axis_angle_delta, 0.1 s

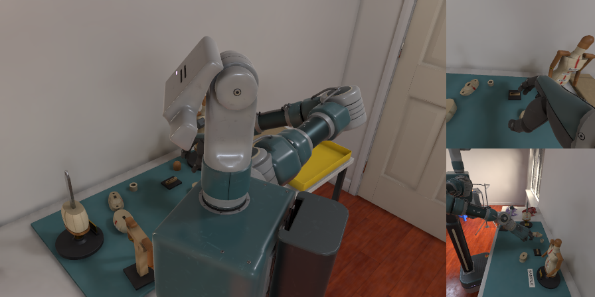R 379 -486 166, 30 34 -89, 75 -66 0, 68, tips 15 5 124, 24 88 125, 6 88 125, -10 41 66, -21 39 59. Base. Camera -131 436 891, 33 -78 -54, -90 -42 5

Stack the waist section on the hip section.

position: -1.4 -3.2 -5.3; rotation: -0.07 -0.05 -1.00 5.0; gripper: 6.9; thumb: 0.0 0.0 0.0; index: 0.0 0.0 0.0; middle: 0.0 0.0 0.0; ring: 0.0 0.0 -0.1; little: 0.0 0.0 0.0
base: 0.0 0.0 0.0
